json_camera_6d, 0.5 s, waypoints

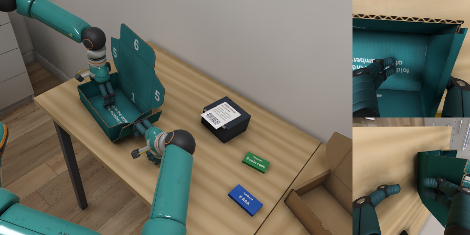R -100 73 916, -47 4 88, -37 -91 -16, 40, tips 0 -29 130, 12 28 130, -12 28 130. L -267 -75 1099, -6 71 70, -60 -58 54, 71, tips 0 46 145, 12 -43 145, -12 -42 144. Base. Camera 768, 8 -70 -71
{"right": {"position": [-0.100, 0.073, 0.916], "rotation": [-0.801, 0.404, -0.442, -0.375, -0.914, -0.157], "gripper": 0.040, "thumb": [0.000, -0.029, 0.130], "index": [0.012, 0.028, 0.130], "middle": [-0.012, 0.028, 0.130]}, "left": {"position": [-0.267, -0.075, 1.099], "rotation": [-0.795, 0.389, -0.465, -0.603, -0.584, 0.543], "gripper": 0.071, "thumb": [0.000, 0.046, 0.145], "index": [0.012, -0.043, 0.145], "middle": [-0.012, -0.042, 0.144]}, "base": [0.000, 0.000, 0.000]}

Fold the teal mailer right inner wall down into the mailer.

{"right": {"position": [-0.134, 0.016, 0.934], "rotation": [-0.806, 0.452, -0.383, -0.392, -0.892, -0.227], "gripper": 0.040, "thumb": [0.000, -0.029, 0.129], "index": [0.012, 0.028, 0.130], "middle": [-0.012, 0.028, 0.130]}, "left": {"position": [-0.270, -0.069, 1.106], "rotation": [-0.796, 0.388, -0.464, -0.600, -0.603, 0.525], "gripper": 0.069, "thumb": [0.000, 0.043, 0.144], "index": [0.012, -0.044, 0.146], "middle": [-0.012, -0.041, 0.144]}, "base": [0.000, 0.000, 0.000]}
